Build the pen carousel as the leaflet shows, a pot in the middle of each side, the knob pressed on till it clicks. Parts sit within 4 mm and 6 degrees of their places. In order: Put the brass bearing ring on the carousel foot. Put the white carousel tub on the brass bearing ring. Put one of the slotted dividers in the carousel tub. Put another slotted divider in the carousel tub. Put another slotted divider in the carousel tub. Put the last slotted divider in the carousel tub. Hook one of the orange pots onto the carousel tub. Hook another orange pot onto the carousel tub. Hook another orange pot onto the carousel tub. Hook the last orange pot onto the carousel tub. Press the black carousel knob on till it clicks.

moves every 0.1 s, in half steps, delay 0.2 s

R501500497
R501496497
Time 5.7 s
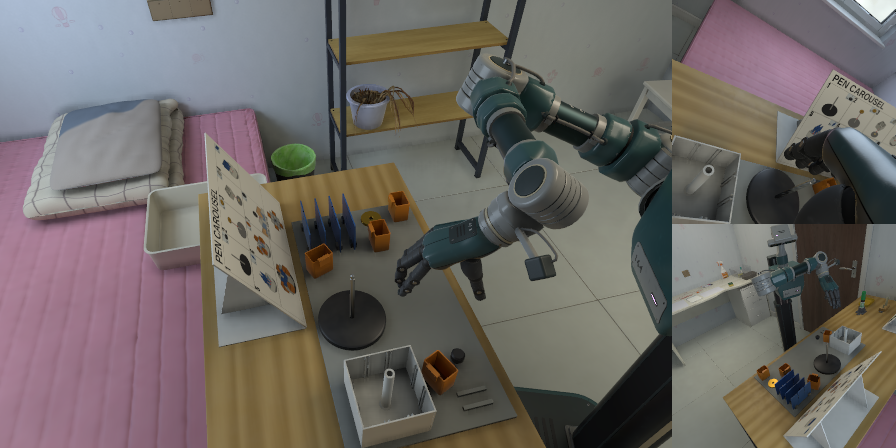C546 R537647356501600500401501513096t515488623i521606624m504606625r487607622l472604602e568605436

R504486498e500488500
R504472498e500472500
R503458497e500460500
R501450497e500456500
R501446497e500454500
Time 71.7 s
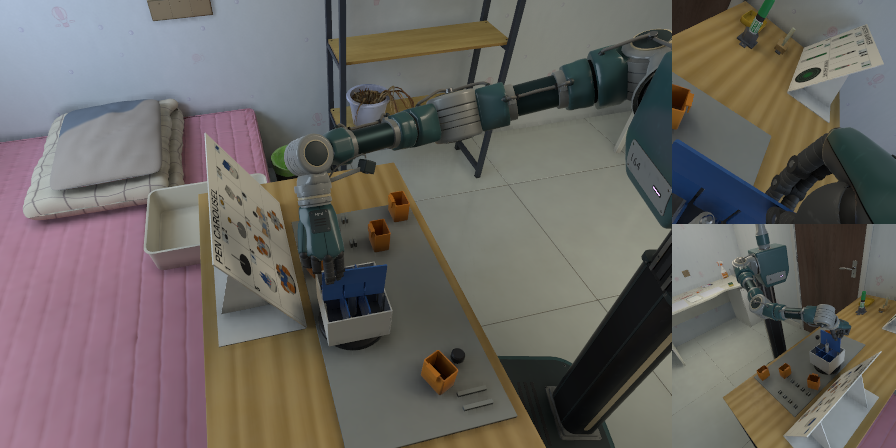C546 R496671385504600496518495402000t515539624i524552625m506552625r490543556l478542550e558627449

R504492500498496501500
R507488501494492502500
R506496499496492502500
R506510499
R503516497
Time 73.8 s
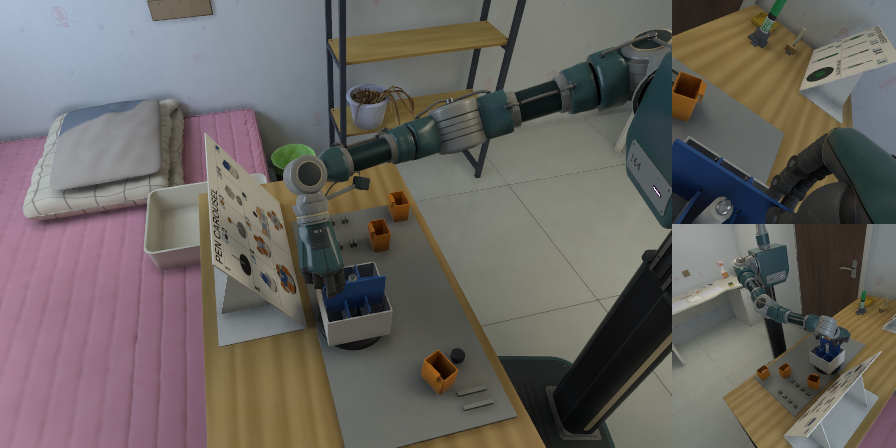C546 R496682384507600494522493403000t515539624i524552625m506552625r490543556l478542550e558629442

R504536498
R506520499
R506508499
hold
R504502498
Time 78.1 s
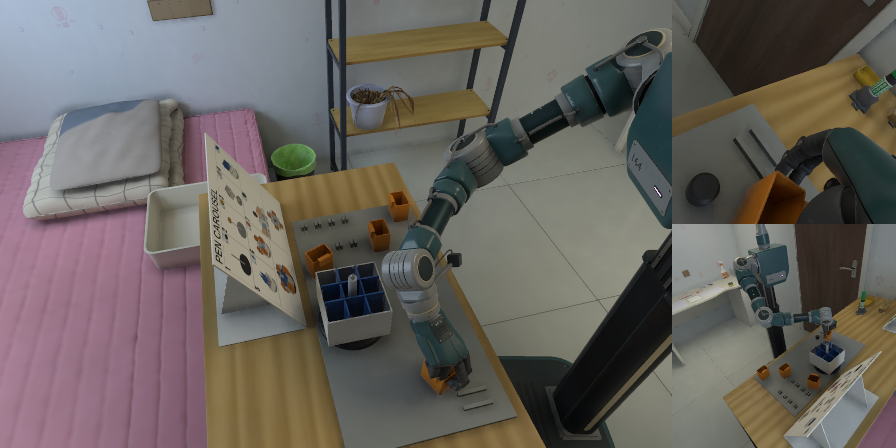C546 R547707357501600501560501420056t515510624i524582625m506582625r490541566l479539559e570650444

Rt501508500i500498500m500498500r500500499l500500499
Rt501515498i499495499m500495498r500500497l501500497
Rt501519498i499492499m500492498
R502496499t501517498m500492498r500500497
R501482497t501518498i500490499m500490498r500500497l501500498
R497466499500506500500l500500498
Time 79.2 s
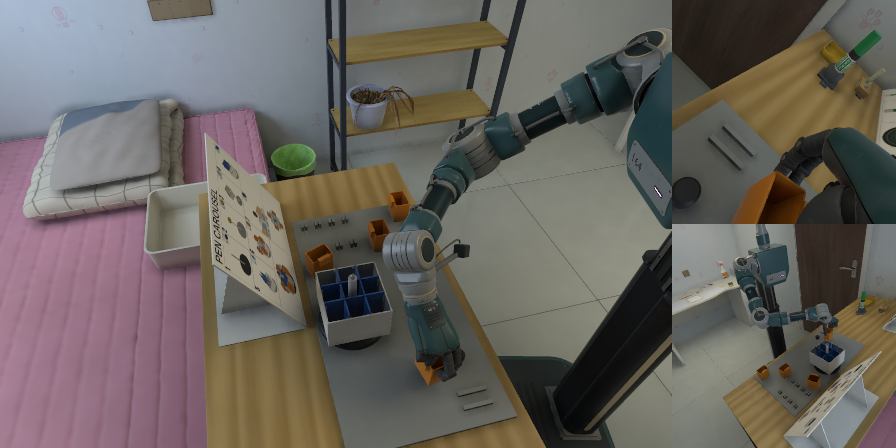C546 R542699359501600501536501407051t515513625i524579625m507579625r490540559l479539554e570649449

R453474513498576501500
R453474511498578501500r499501499l500501499
R452474514500578500500
R452474514500578500500
R452476514500578500500r500502499l500501499
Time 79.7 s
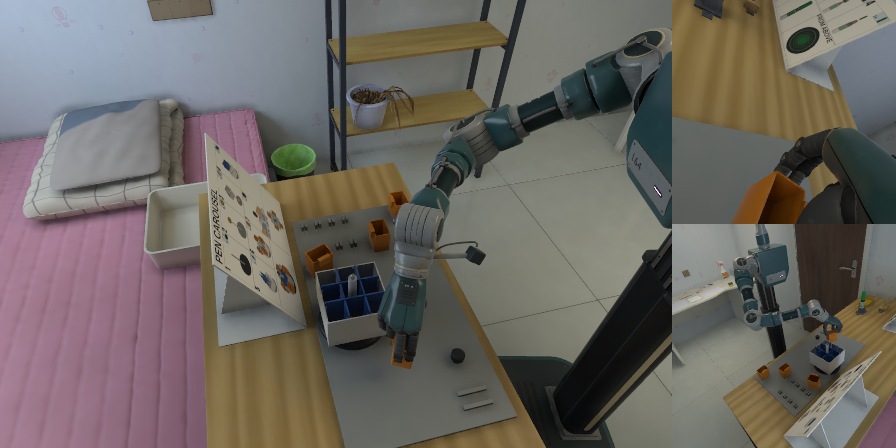C546 R529692363500600501466501406051t515513624i524579625m507579625r490542557l478541552e572649459

R453476511500578500500
R453478511501576497500
R453480513501574497500
R457484512502568499500
R473504507503546501500
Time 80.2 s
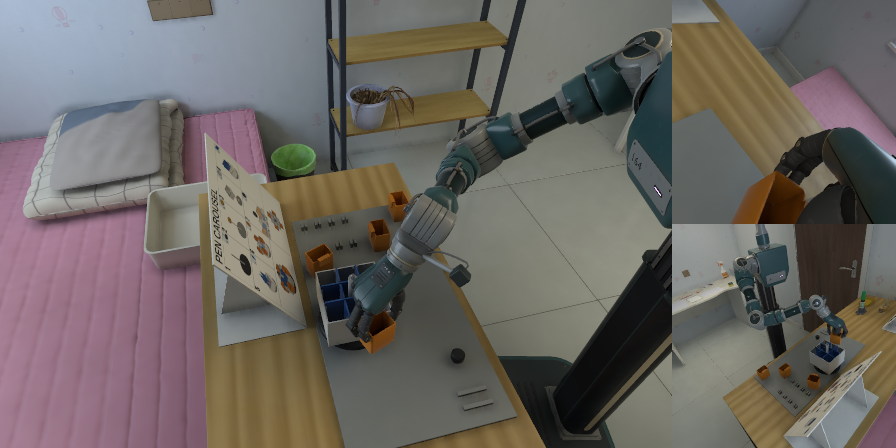C546 R515686367501600500413501451051t515513624i524579625m507579625r490543556l478542551e573652454

R490524502503522501500e501502482
R500524500502508499500
hold
hold
hold
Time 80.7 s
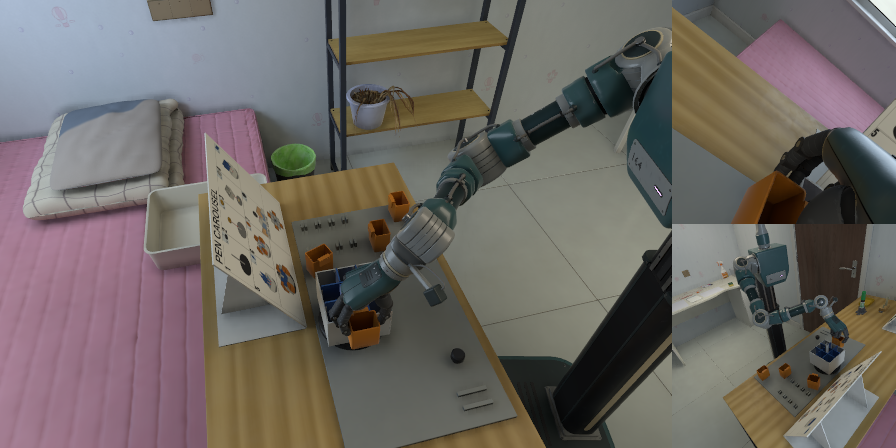C546 R510688368501600501403501478051t515513624i524579625m507579625r490543556l478542551e573653447

R502504504
R502512510
R503516512
R503516507
R501518502500502500500
R500520500
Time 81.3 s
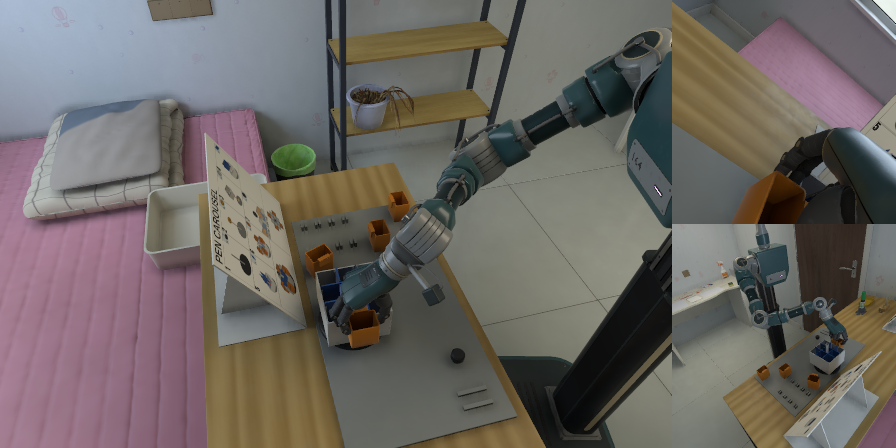C546 R510691370501600501403501478051t515513624i524579625m507579625r490543556l478542551e574654448

R502520499
R502518499
R502512499
hold
hold
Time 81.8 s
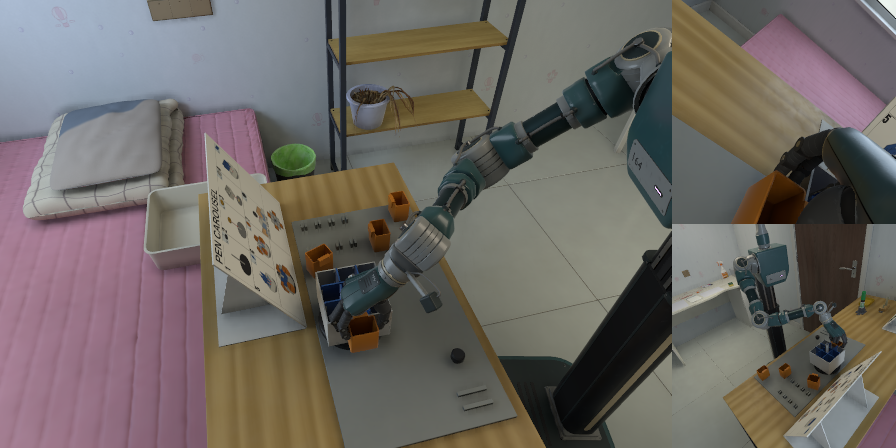C546 R510696370501600501402501478051t515513624i524579625m507579625r490543556l478542551e576656448

Rt501514498i499493499m499493499
R502498499t500505500i500498500m500498500
Rt500499500i500501500m500501500
R502494499t500499500i500501500m500501500
R502478499t500498500i500502500m500502500
R498460501t500498500i500502500m500502500
R482444514500512500500t500495500i500506500m500505500r500499501l500499501
R461438530500526500500i500506500m500506500r500499502
R434456550502542499500r500498506l501498505e471468488
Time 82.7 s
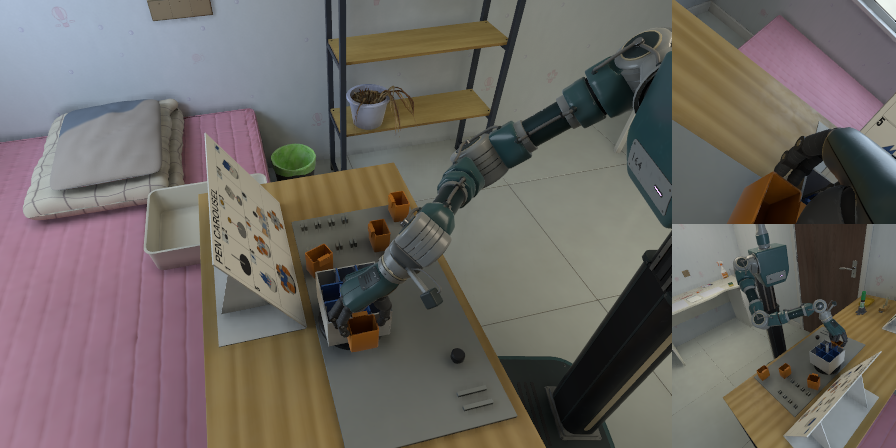C546 R510692371501600501402501478056t516510624i524581625m507582625r490543556l478542551e575655448

R415484566502554499500i499502500r500499504l501499504e473470483
R413500582501562502500r500498507l501499506e480476484
R427506594501564502500t499500500e484480487
R449510604501566502500r500499504l500499504e491486499
R472516614501566502500r500500502l500500502e498496510
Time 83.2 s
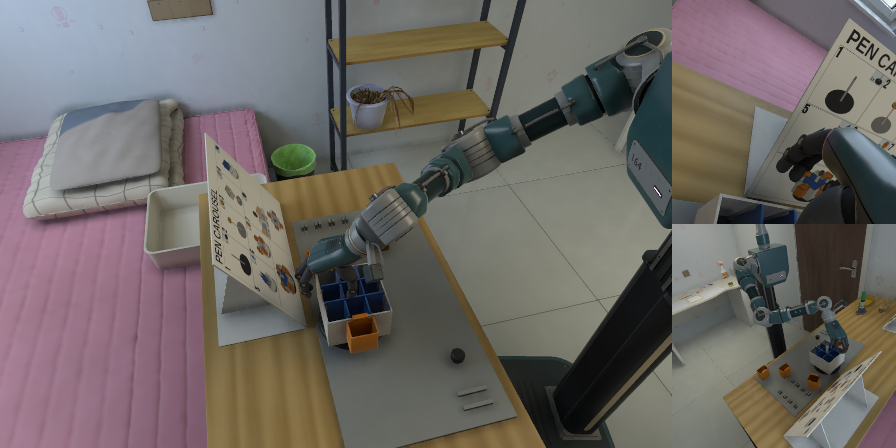C546 R492683386502600501402501518067t516506624i524587625m507587625r490541561l478540556e569648445

R494518620503564501500e506504524
R509524618503560501500e511510530
R514538605503552501500
R514552583502542499500
R509554546500524500500
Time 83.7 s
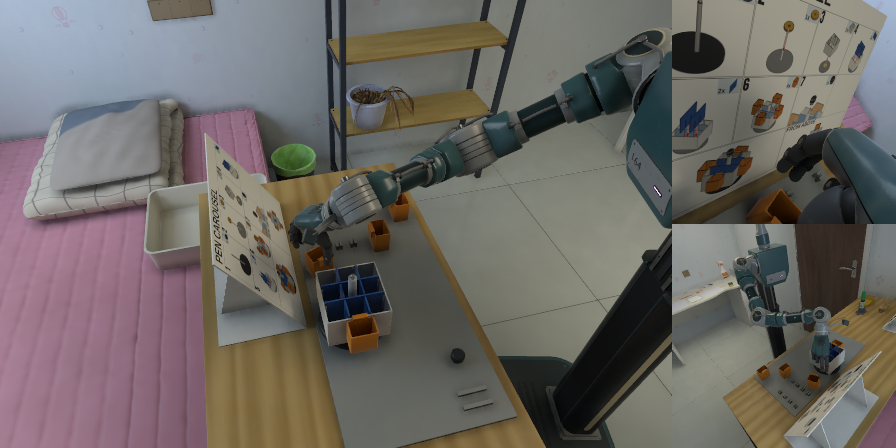C546 R485687416501600501428500570067t515506624i523588625m507587625r490540566l478539559e569647450

R504544516
R502524499
R503508497
hold
hold
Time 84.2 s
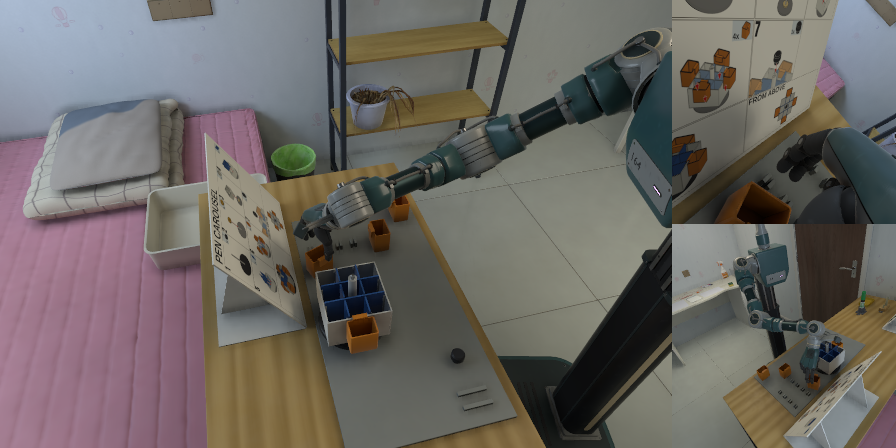C546 R487699428501600501444499583067t515506624i523588625m507587625r490540566l478539559e572651452

R504504498502500499500t500503500i500498500m500497500
R506512498t500505500i500495500m500495500
R507522495
R506528498t500505500i500495500m500495500
R504526498t500504500i500495500m500495500
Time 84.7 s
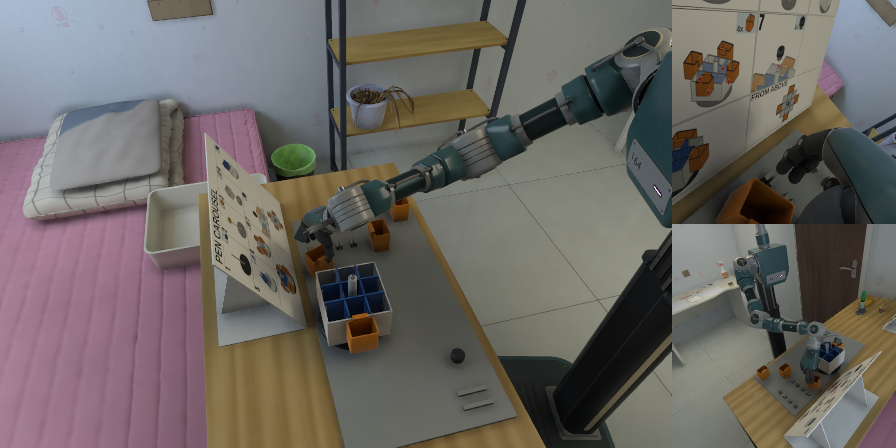C546 R487701428501600502444499583060t515509624i523584625m507584625r490540566l478539559e572652451

R502520499t500504500i500495500m500495500
R502510499t500504500i500495500m500495500
Rt500504500i500495500m500495500
Rt500504500i500495500m500495500
Rt500504500i500495500m500495500
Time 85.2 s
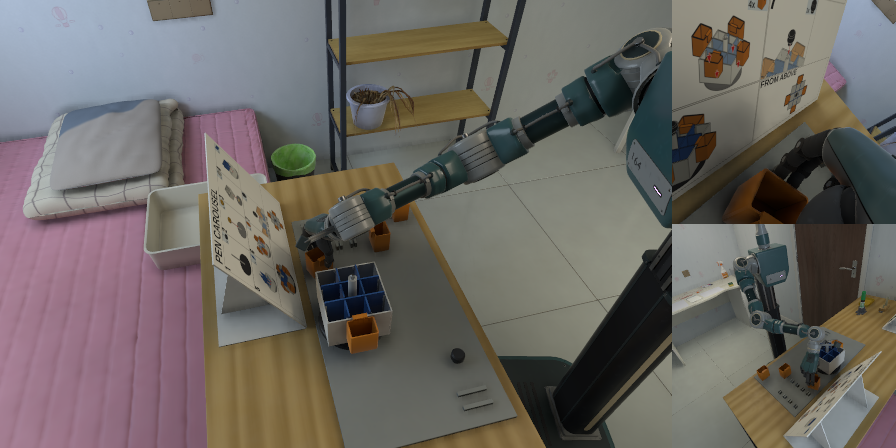C546 R487706428501600502443499582047t515515624i523577626m507577625r490540566l478539559e573653450

Rt500502500i500499500m500499500
Rt501509499i500497499m499497499r500500499l501500499
Rt501516498i499494499m499494498r500500497l501500497
R501496497t501518496i499492498m499492497
R501482497t501519496i499490498m500490497r500500497
R499460494500498500500r500500497l500500498
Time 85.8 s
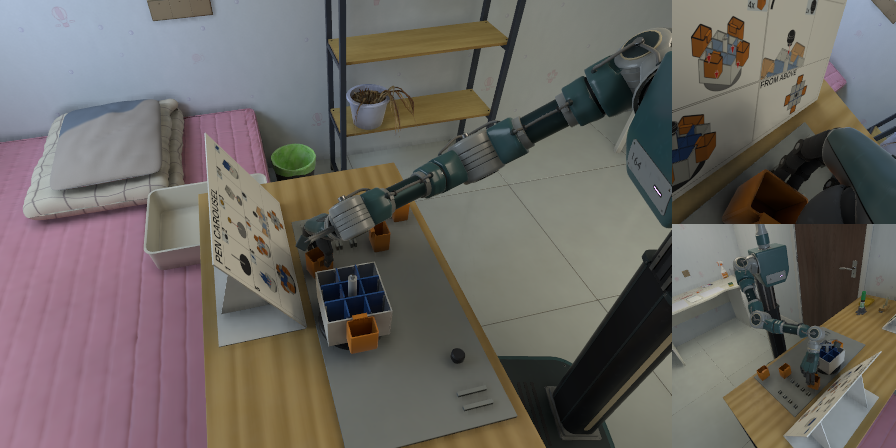C546 R487706428501600502443499582043t515517625i524574625m506574625r490540565l479539558e573653450

R486434482500486500500t501518497l501500498
R467418464500470500500r500500497l501501498e470462500
R447416442500452500500r500500497l500501498e461450490
R438426426500438500500e461446480
R449436415500428500500r500501497l500500498
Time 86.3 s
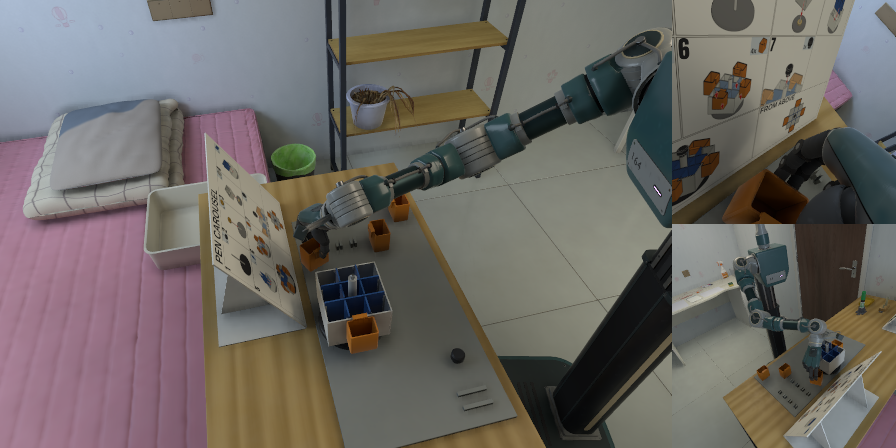C546 R482692423501600502432499573042t515517624i523574625m506574625r490540560l479540554e568646450

R472446408500424500500
R509464403498422501500l500501498
R539482403498422501500
R554510412498428501500r499501499
R554532423500440500500
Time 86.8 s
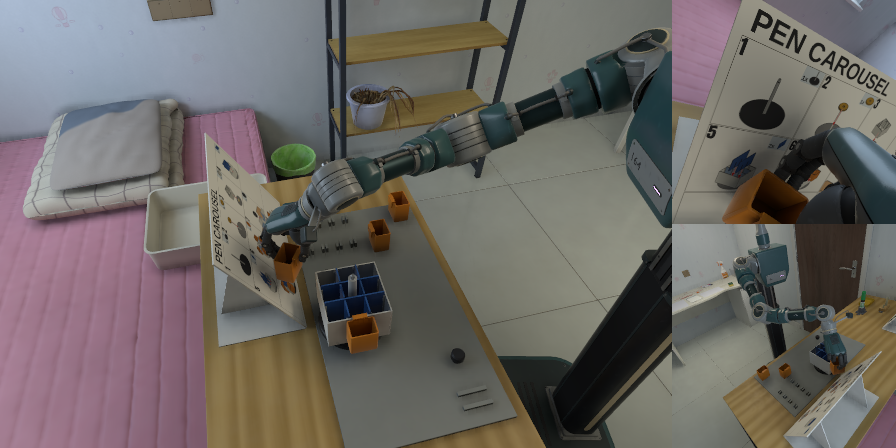C546 R474679402502600502402501522042t515517624i523574625m506574625r490541557l479541552e564640447

R536548452499464498500
R516546480497486499500r500502499
R506530498
hold
R502500499
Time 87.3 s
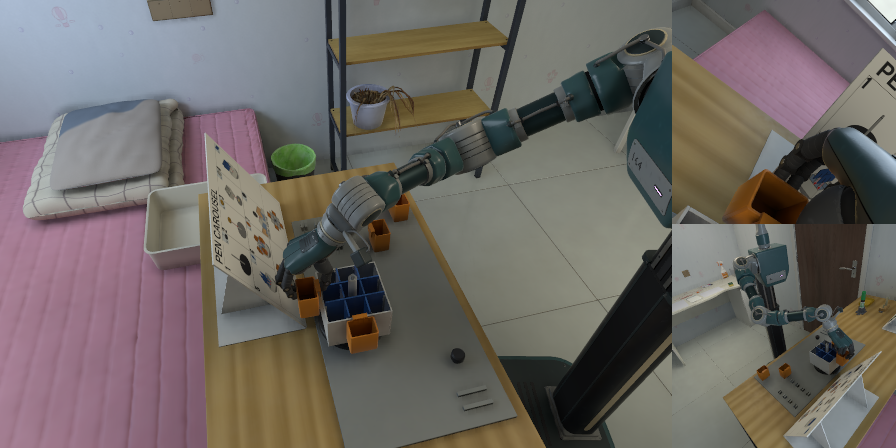C546 R483687387502600502402502479042t515517624i523574625m506574625r490542556l478542551e567645448

hold
R504500498
R507504501501498502500
R512512503
R512516503500498500500
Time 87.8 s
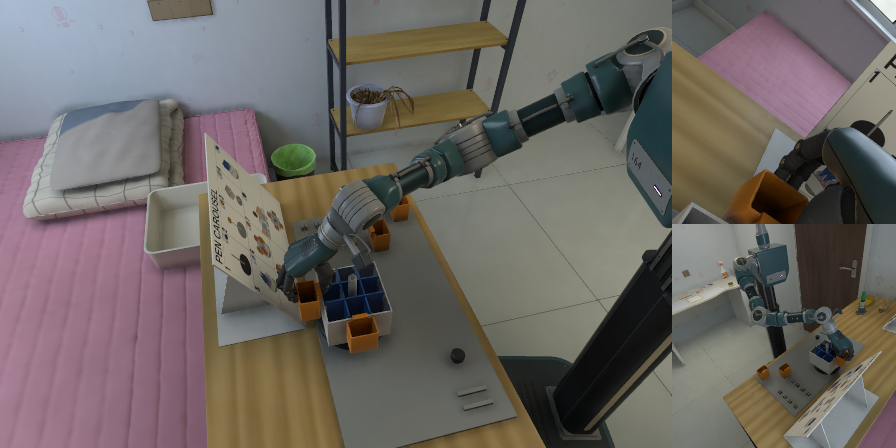C546 R484689387501600501402502479042t515517624i523574625m506574625r490543555l478542551e568647449

R507516501500498500500
R502516499
R502520499
R504520498
R504516498e498500501
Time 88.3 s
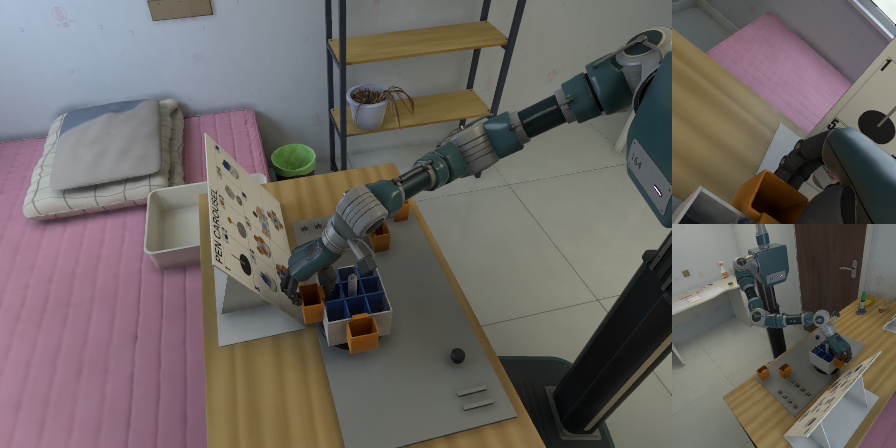C546 R485693388501600501403501477042t515517624i523574625m506574625r490543555l478542551e570648450

R504510498
R502502499
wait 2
Rt500509499i500495500m500495499
R502498499t500501500i500500501m500499500
Rt500499500i500501500m500501500
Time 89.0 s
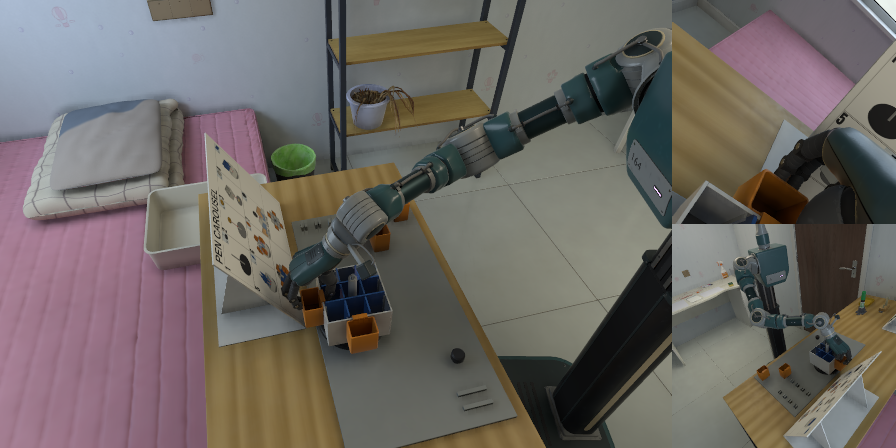C546 R485696388501600501403501477043t515517624i524574626m507574625r490543555l478542551e570649450

R502496499t500499500i500502500m500502500
R503480497t500498500i500502499m500502500
R504458500t500498500i500503500m500503500
R516444523t500492500i500508500m500508500r500498504l500499501
R533444551t500491500i500510500m500510500l501498505
R550468581t500493500r500498507l500499504
R561494598m500505500r500500504l500499503
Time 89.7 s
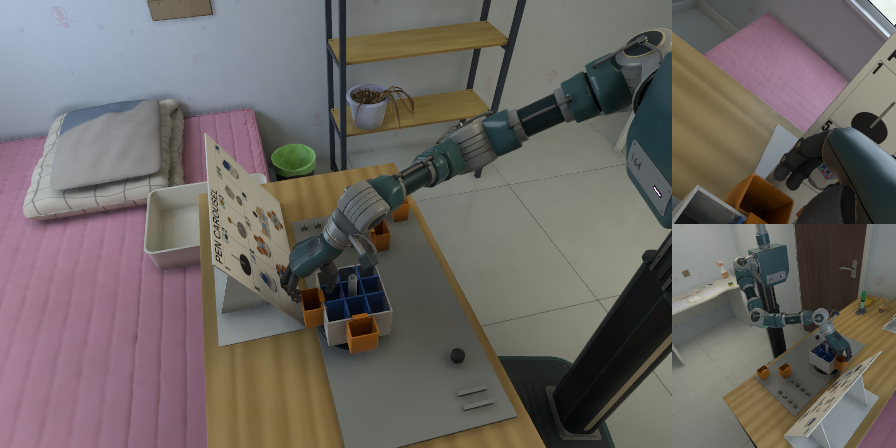C546 R486688389501600501403501477051t515513625i524579626m507579625r490543556l478541551e569648453

R568510608502500499500r500500503l500500502e561512607
R568512608r500500502e567502606
R567514606r500500502l501500502e572496602
R567514606r500500502
R567512606502498499500r500500502l500500502
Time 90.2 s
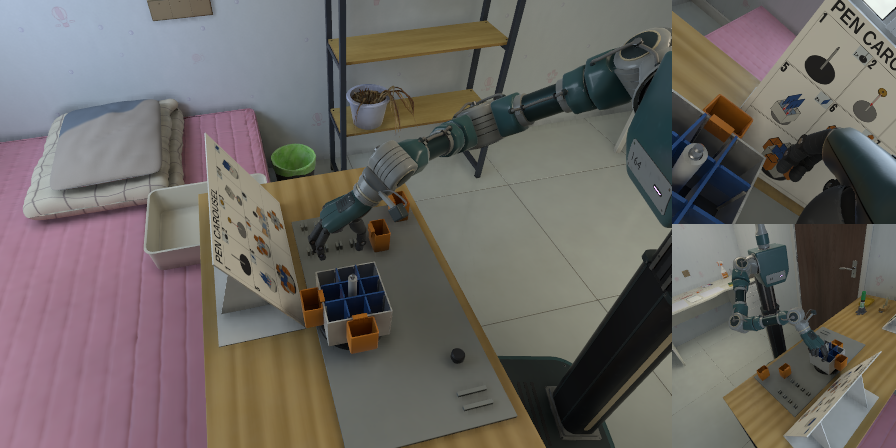C546 R501686415500600502403501478066t515506624i524587625m507587625r490541563l478540556e583650479

R567510606l500500502
R566512604r500499501
R566512604r500499501
R566512604
R564512605
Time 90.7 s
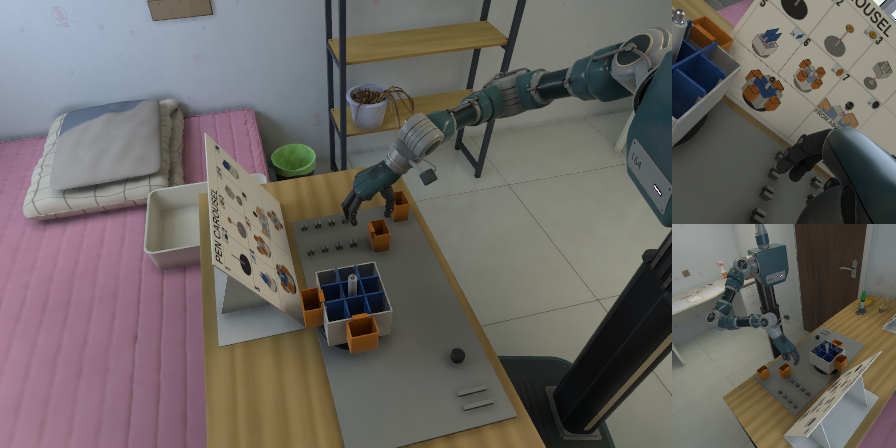C546 R520690447501600502403501477067t515506624i524587625m507588625r490541566l478540559e610642508

R563512602500498500500
R558514591
R538526560
R517534525
R504524505
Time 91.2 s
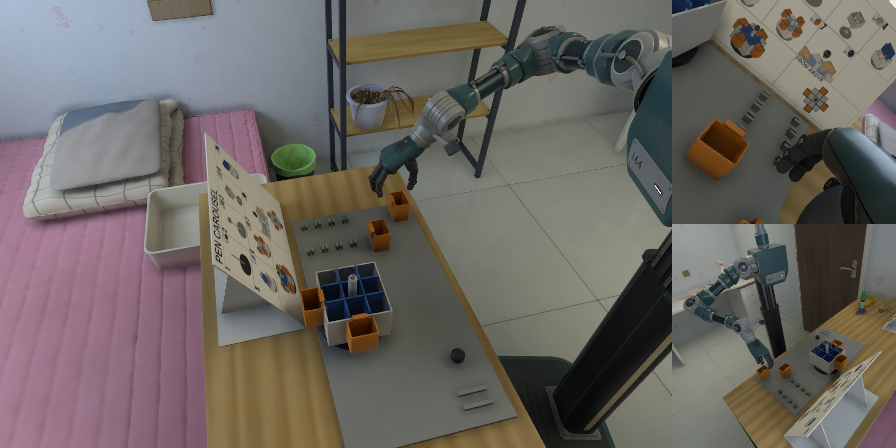C546 R535693472500600501403501476067t515506624i524587625m507588625r490540566l478540559e627624520

hold
R504500498502500499500
hold
hold
R502514499498502501500t500503500i500497500m500497500
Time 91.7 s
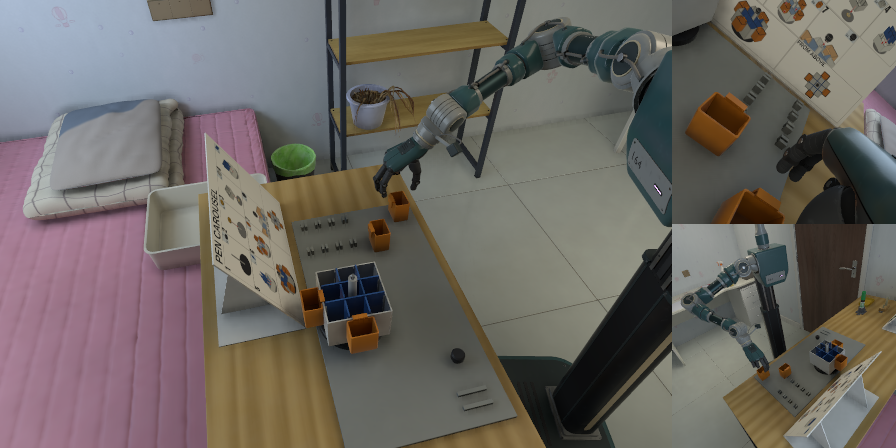C546 R537698476501600502403501476067t515506624i524587625m507588625r490540566l479540559e628623521

R503528501497502499500t500505500i500495500m500495500
R503534501i500495500
R502532499t500504500i500495500m500495500
R503528497t500504500i500495500m500495500
R502520499t500504500i500495500m500495500
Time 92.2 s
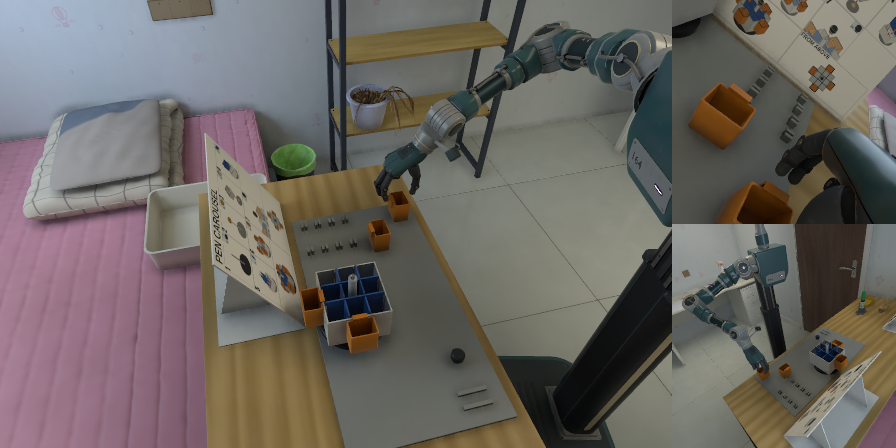C546 R538703476502600501403502477059t515510625i524583625m507583625r490540566l478540559e628625520

R502510499t500504500i500495500m500495500
Rt500504500i500495500m500495500
Rt500504500i500495500m500495500
Rt500504500i500499500m500495500
Rt500501500m500499500
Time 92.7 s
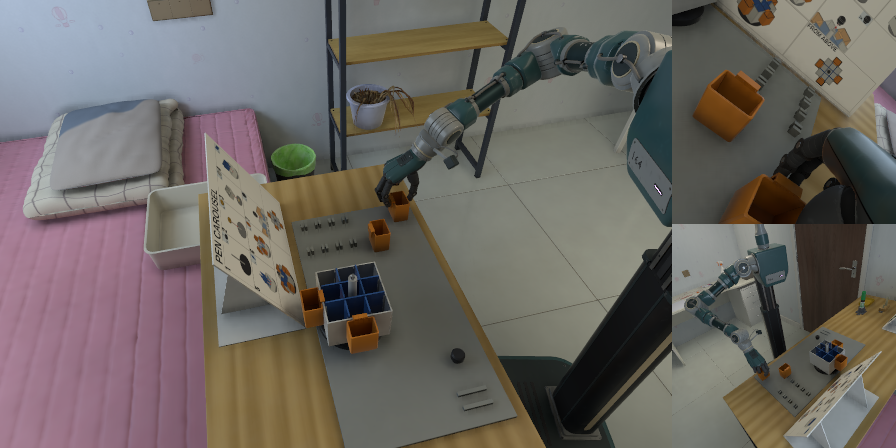C546 R538708476502600501403502477046t515515625i524576625m507576625r490540566l478540559e628628519

Rt500507499i500497500m500497499r500500499
Rt501514498i499493499m500494498r500500497l500500497
R503496497t501518497i499491498m499492497l501500497
R503480497m499492497r500500497
R500456496t501518496i499490498m499490497r500500497l501501498
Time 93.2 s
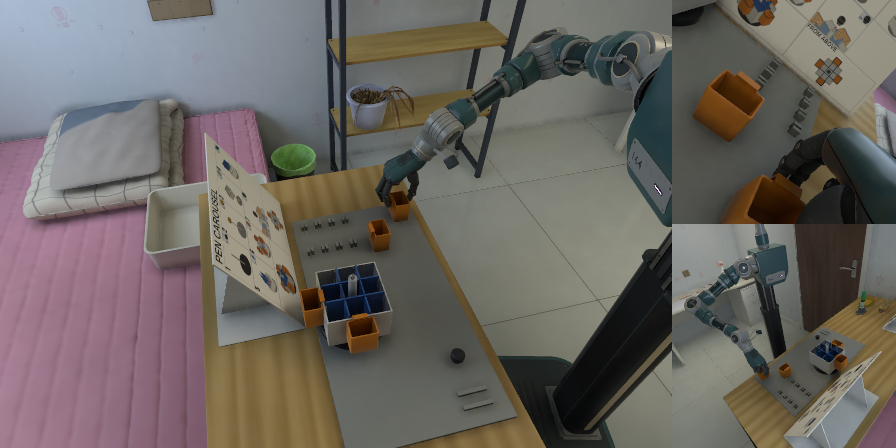C546 R538707476502600501403502477042t515517624i523574625m507574625r490540564l479540557e628628519

R495424489500496500500m500491498l500500498
R489404479500486500500r500500497l500500498
R471416447500462500500r500500497l500500498
R451444414500438500500
R437472392500424500500r500501497l500501498
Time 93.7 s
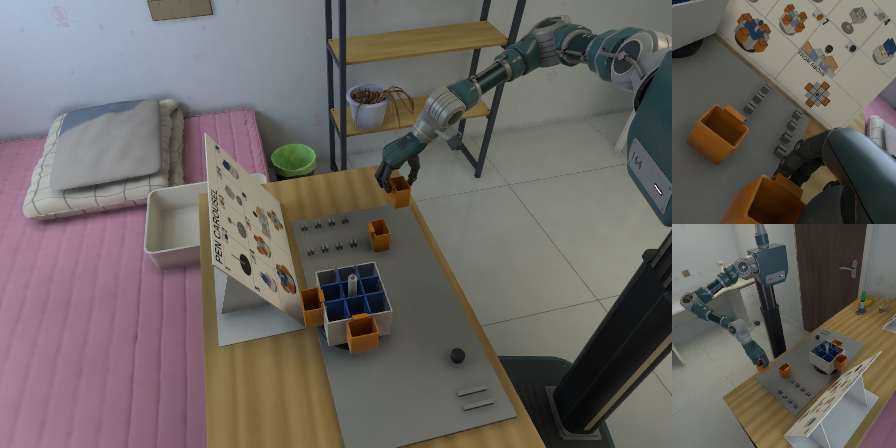C546 R536691473501600501405502470042t515517624i523573625m506573625r490540560l479540555e628622521

R433488387500420500500
R433496387500420500500
R434496387501418502500t501518497r500501499l500501498
R434496387501418502500
R434498387500420500500
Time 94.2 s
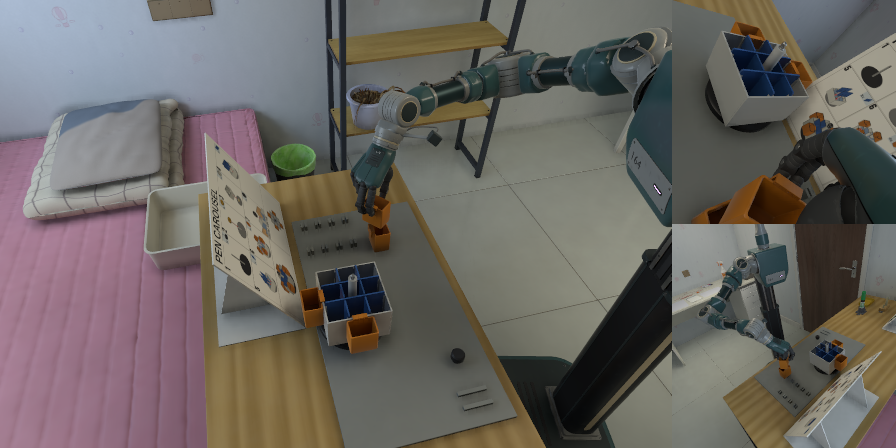C546 R518686445502600501447502415042t515517624i523573625m506573625r490541557l478541552e603636508

R436500390500422500500r499501499
R444502398500428500500
R463514429500450500500
R485528465501474502500
R498526494
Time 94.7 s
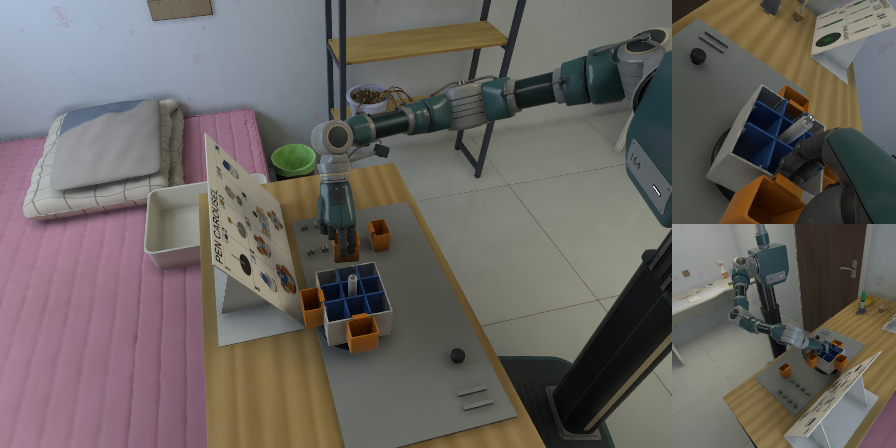C546 R501686416503600501514500401042t515517624i523573625m506573625r490542556l478542551e570637475

hold
R502500499
hold
hold
hold
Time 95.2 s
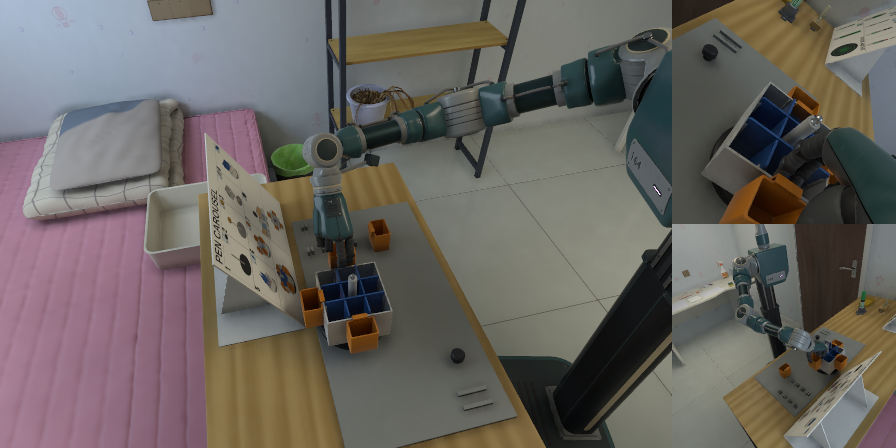C546 R500690415502600501521501402042t515517624i523573625m506573625r490542556l478542551e566636467

R506500489
R507502482500498500500
R507506482
R505510487500498500500
R506516493
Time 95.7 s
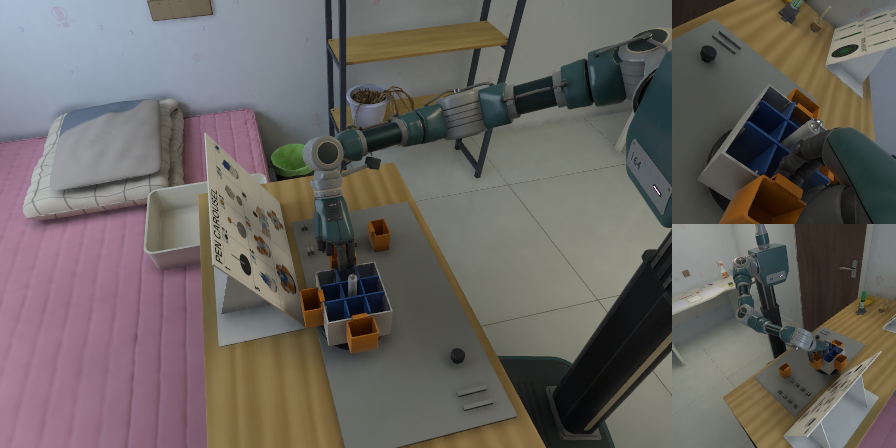C546 R501690412502600501522501402042t515517624i523573625m506573625r490542556l478542551e566637465

R503518497
R503518497
R503516497
R504510498
hold
